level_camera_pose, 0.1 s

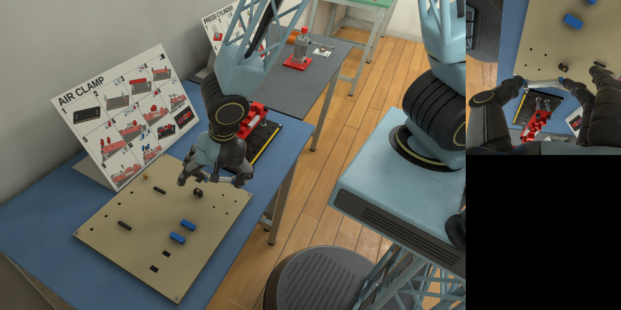R -5 587 536, -2 99 17, -98 -5 17, 75, tips 0 -50 176, 30 94 176, 0 48 178, -30 97 175. Camera 1547, 3 68 73, 100 -5 0
R499647384498599517402495517075t500500500i500500500m500500500r500500500

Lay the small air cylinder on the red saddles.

R499646387497599510401496511060t500510499m500483498r500497502
